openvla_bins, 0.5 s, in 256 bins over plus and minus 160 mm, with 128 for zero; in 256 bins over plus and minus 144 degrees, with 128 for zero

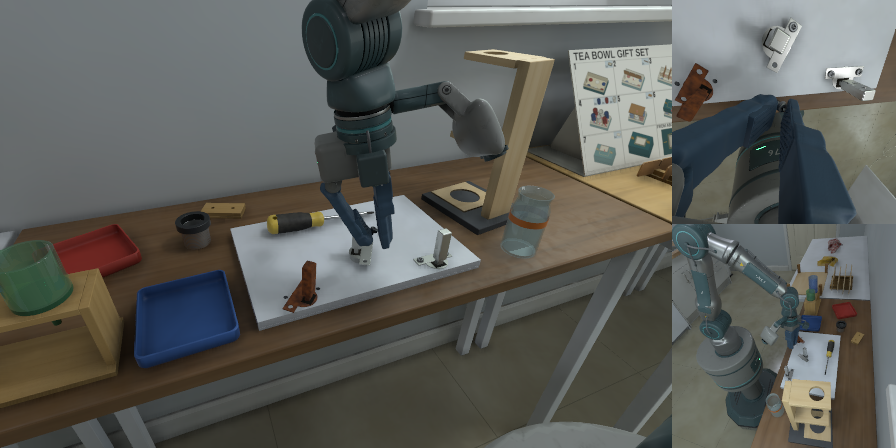R 59 16 498, 17 82 54, 98 -18 -4, 9. Base. Camera 378, 1 -85 -53

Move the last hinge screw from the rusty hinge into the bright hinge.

128 154 151 128 128 128 23 128 128 128
